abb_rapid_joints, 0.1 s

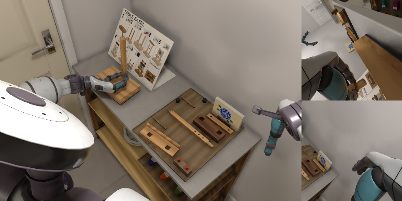R joints 9 110 12 127 81 -54 50, 576 -387 421, 0 0 -100, 100 0 0, 119, tips 21 -14 152, 30 130 154, 6 130 155. L joints 41 58 -44 85 -6 35 -27, 775 353 118, 98 -20 -3, 20 98 0, 14, tips 21 -41 153, 29 -75 155, 6 -76 154. Torso joints 521. Base. Camera -27 -307 1129, 55 34 -76, 52 -86 0
T_ROB_R: MoveAbsJ [9.3,110.4,12.1,126.9,80.9,-54.1,50.0], vmax, fine, tool0;
T_ROB_R: g_MoveTo 119.0;
T_ROB_R: Set_thumb [21.3,-13.6,151.9];
T_ROB_R: Set_index [29.9,129.6,153.6];
T_ROB_R: Set_middle [5.7,130.3,154.5];
T_ROB_L: MoveAbsJ [40.7,58.2,-43.8,84.6,-5.5,34.5,-27.2], vmax, fine, tool0;
T_ROB_L: g_MoveTo 14.4;
T_ROB_L: Set_thumb [21.3,-41.0,153.1];
T_ROB_L: Set_index [29.5,-75.4,154.8];
T_ROB_L: Set_middle [5.5,-76.2,154.0];
Set_torso [521.4];
Set_base [0.0,0.0,0.0];

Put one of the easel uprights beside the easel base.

T_ROB_R: Set_thumb [21.2,-13.5,151.9];
T_ROB_L: MoveAbsJ [40.5,57.9,-43.7,84.2,-5.5,34.8,-27.5], vmax, fine, tool0;
T_ROB_L: g_MoveTo 0.1;
T_ROB_L: Set_thumb [23.6,-62.7,145.9];
T_ROB_L: Set_index [29.1,-60.6,149.8];
T_ROB_L: Set_middle [5.9,-69.5,151.3];
